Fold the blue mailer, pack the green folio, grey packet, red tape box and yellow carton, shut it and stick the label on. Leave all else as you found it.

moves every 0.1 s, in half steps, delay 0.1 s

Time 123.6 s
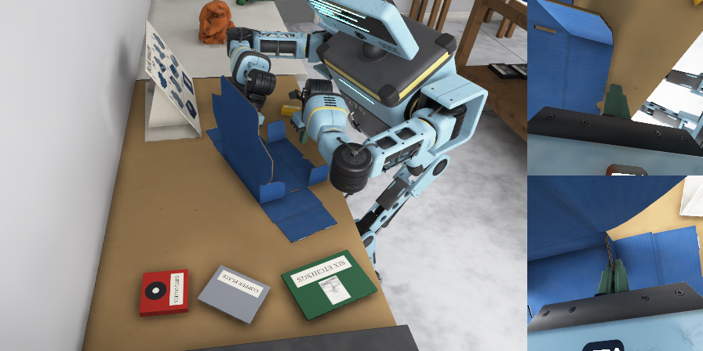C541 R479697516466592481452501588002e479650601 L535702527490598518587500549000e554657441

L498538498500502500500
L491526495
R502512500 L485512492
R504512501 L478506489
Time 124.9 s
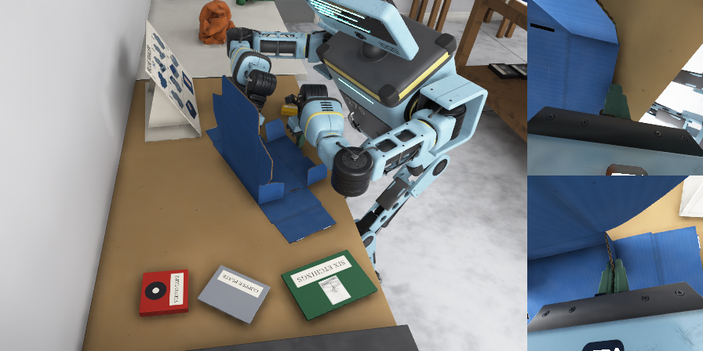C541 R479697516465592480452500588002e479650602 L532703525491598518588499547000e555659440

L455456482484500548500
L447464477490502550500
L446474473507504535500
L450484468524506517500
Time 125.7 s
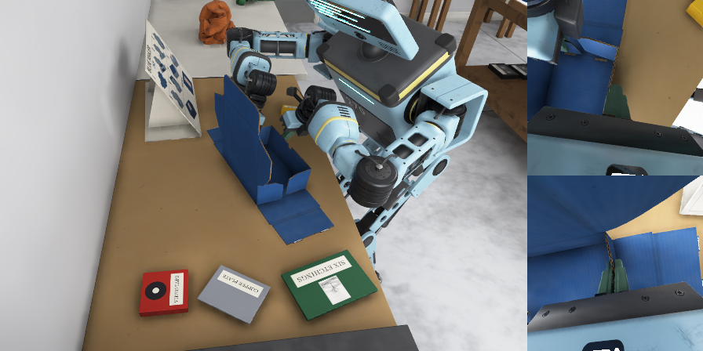C541 R480698516466592481452500588002e479650602 L518692517463585537587518546000e566658426

hold
hold
R502508500502500498505 L489500495
R502506500500500500500 L485500492
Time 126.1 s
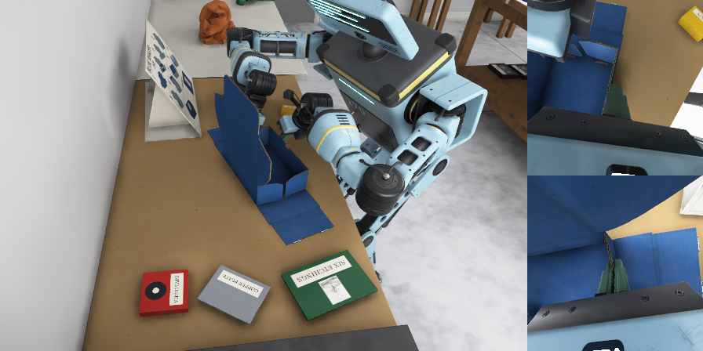C541 R480698516466592481452500587002e479650601 L517691517464583542587514547000e569660424

R498502498490504519500 L487498494
R496498497481508541500
R500502498474506552500 L494498499500500502500
R506510499474502550505 L496500501
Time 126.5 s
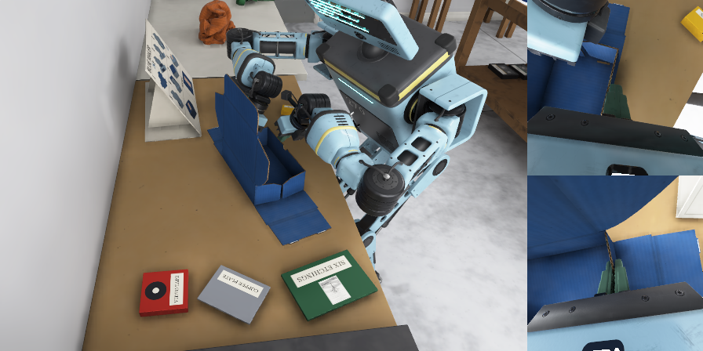C541 R479697516453585476455500589003e480651602 L515691516464583542587513547000e569660424

R510516501482498535500e501522496
R512520502492496517500e501514496
R512524502
R512530502 L501504496e505494495
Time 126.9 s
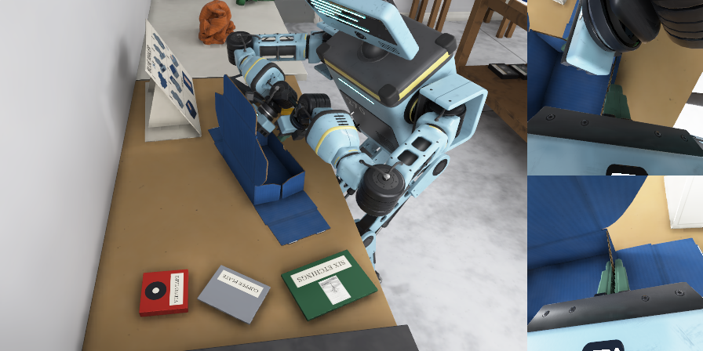C541 R479698516432565466456501590003e480655602 L515691516464583543587514547000e569660424

L534518482500496500500
L568532461499490496500
L576524430500472488500
R508530503 L564506401501452478500
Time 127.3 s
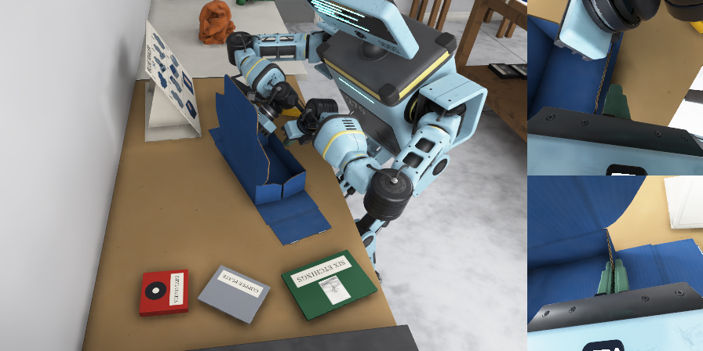C541 R480698516431564465456501590003e480655602 L522695512464583541586513550000e575661419

L558498388501442474500
L558496386500440472500e593472454
L558494386500440472500e598468459
L556494384500438472500e601472467
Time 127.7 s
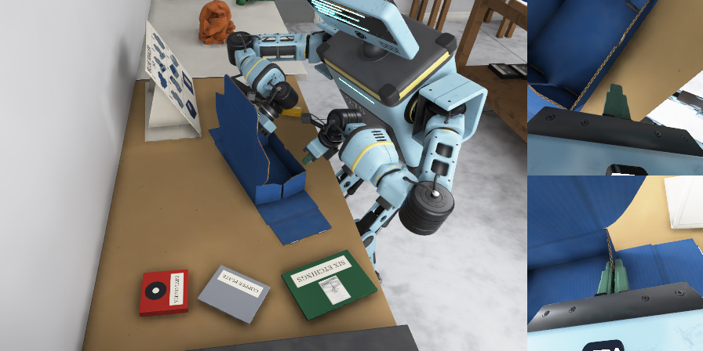C541 R480698516431564465456501590003e480655602 L535695489465589528561499579000e594658408

L541496380500438472500e594476476
L522498376502438471500
L496500377502440471500
L476504380500440472500
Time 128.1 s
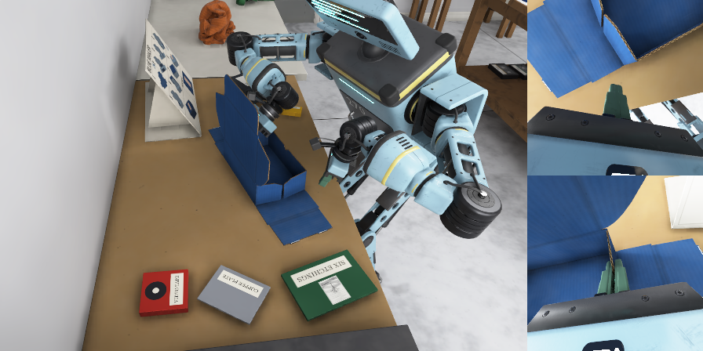C541 R480698516431564465456501590003e480655602 L544695464474595515519490598000e614654403

L465504382500440472500
L461504382501440474500
L459506382501448476500
L460506390500460482500e468490504
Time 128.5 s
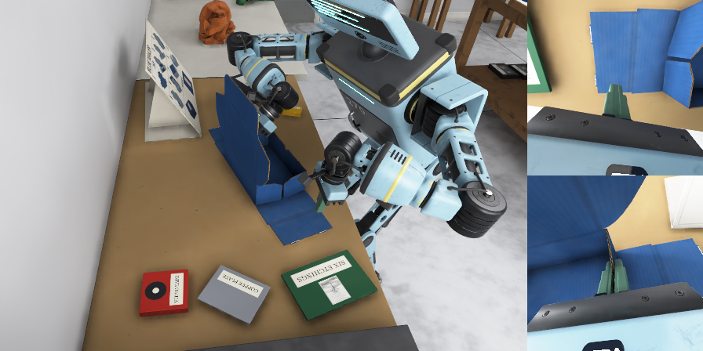C541 R480698516431564465456501590003e480655602 L537695439489599508474490596000e614653403

L473502431499478490500
hold
L496500499
hold
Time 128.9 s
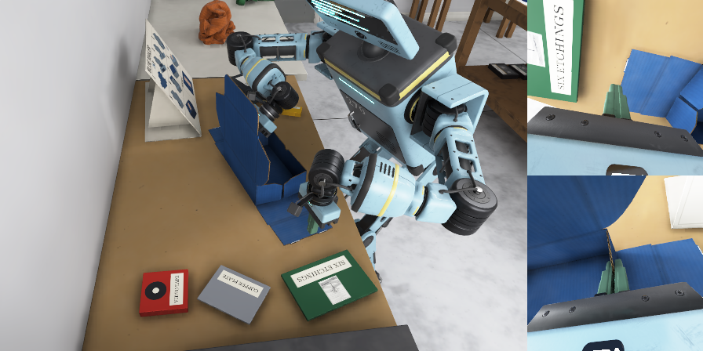C541 R480698516431564465456501590003e480655602 L532696423497600506455493589000e609652403

L498500500500500500500
hold
L496518501496500499500
L492552503489502495500
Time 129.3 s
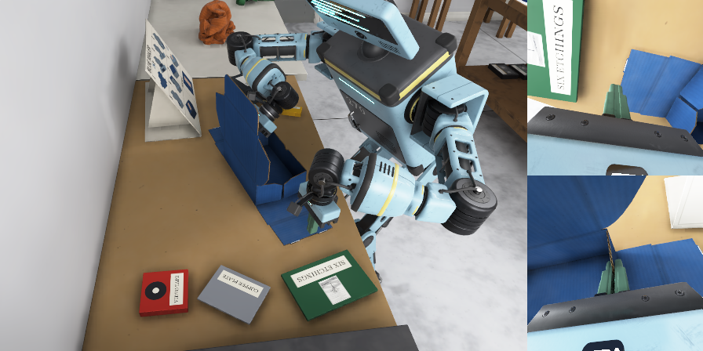C541 R480698516431564465456501590003e480655602 L532696423497600506455493589000e609652403

L491566505489502493500
L493554509
L492530513
L490512517
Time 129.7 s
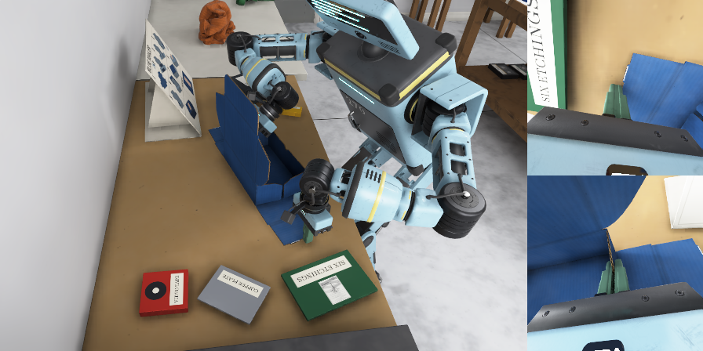C541 R480698516431564465456501590003e480655602 L530708425500600500456500590000e606656404

L490498515
L492488515
L490476517
L489464522
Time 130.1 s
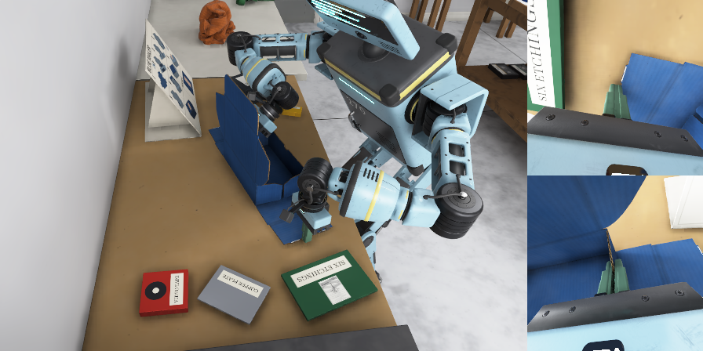C541 R480698516431564466456501590003e480655602 L530707426501600498455502589000e604656405

L485452528
L481446537e474476505
L474448550e465474509
L467456561
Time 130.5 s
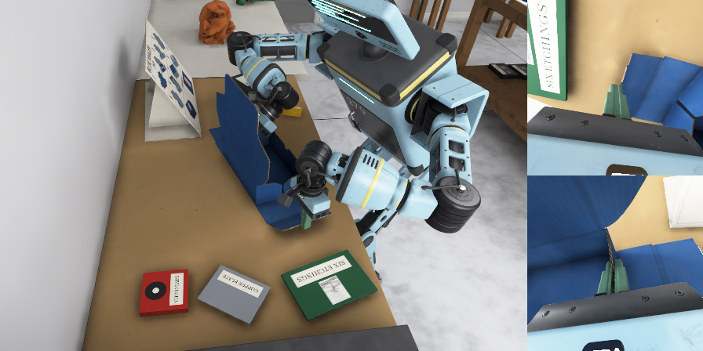C541 R480698517431564466456500590003e480655602 L528696430501600498455502589000e601652405

L463478569504504503500
L459504574507502507500
L461526572509502509500
L467528559511500511500
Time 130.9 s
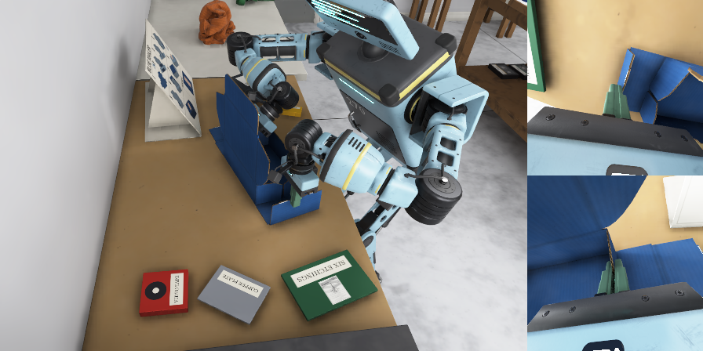C541 R480698517431564466456500590003e480655602 L521692444498600501456498590000e592650408

L485534528514500514500
L508540483519498522500
L524544451524498527500e603530469
L527546444526496529500e616530473
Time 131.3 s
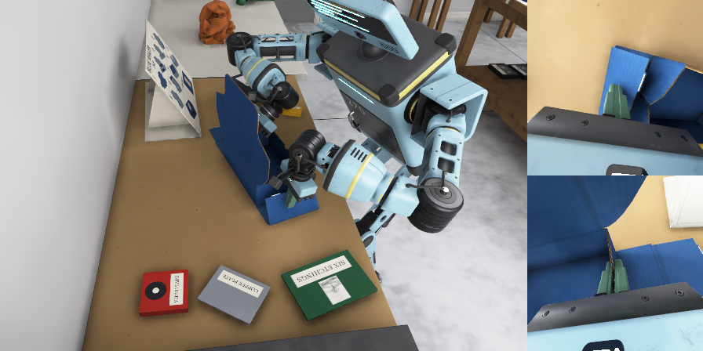C541 R480698517431564466456501590003e480655602 L520699447485598513457482588000e595656408

L516540468521496523500e585524485
L497528504
L485514524
L488506518
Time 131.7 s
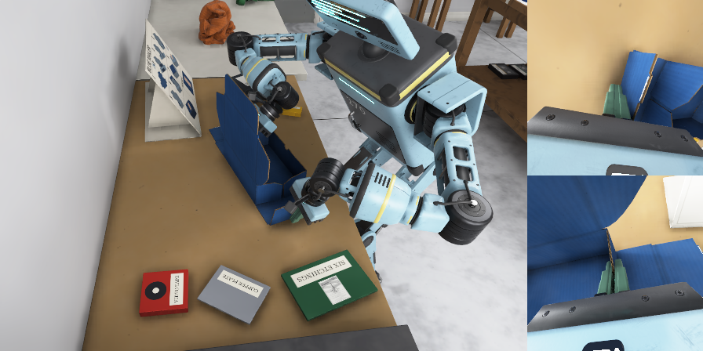C541 R480698517431564466456500590003e480655602 L522706443473593524459466584000e611661404

hold
hold
L495496507
L493486511
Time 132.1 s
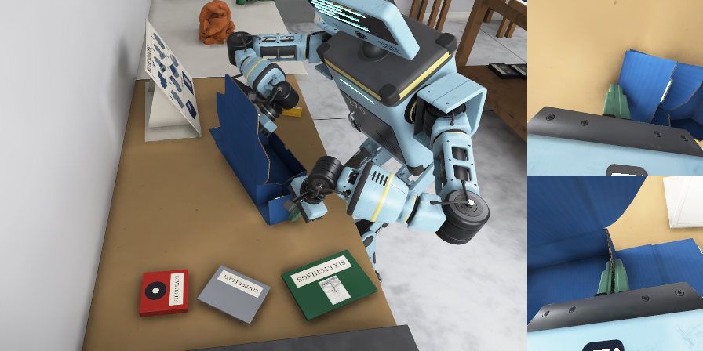C541 R480698517431564466456500590003e480655602 L521706444473593524459467585000e609661404

L490472515500500502500
L490464517501500506500
L487460522502498512500
L485460526504496516514
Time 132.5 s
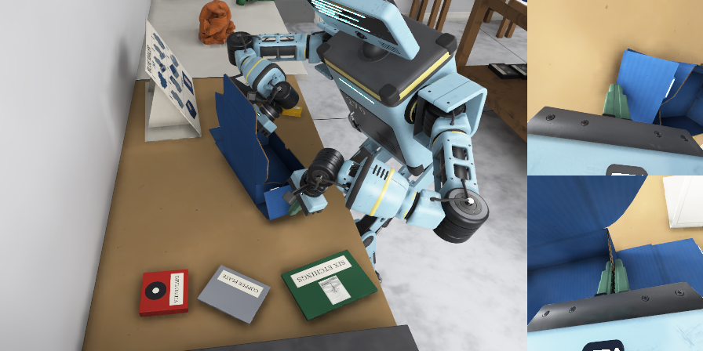C541 R480698517431564466457501590003e480655602 L520700445471593523459466585000e608659404

L483464528505494520500
L484470530507492521536
L485482524507492523500
L490486515507490525524
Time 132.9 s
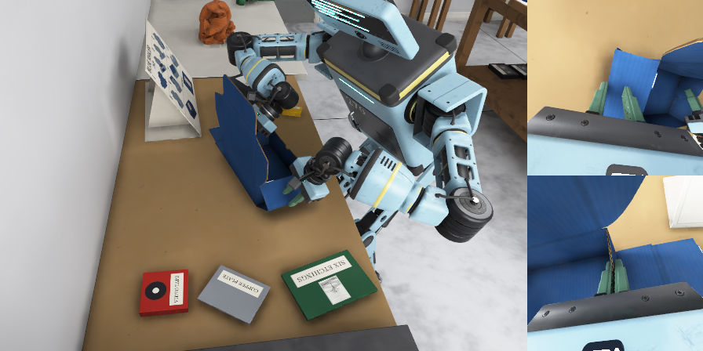C541 R480698517431564466456500590003e480655602 L518693451457587524460458581035e610659404

L492494515508488527500
L490496519508488527500
L484490530503490522500
L476484545494490515500e462500505
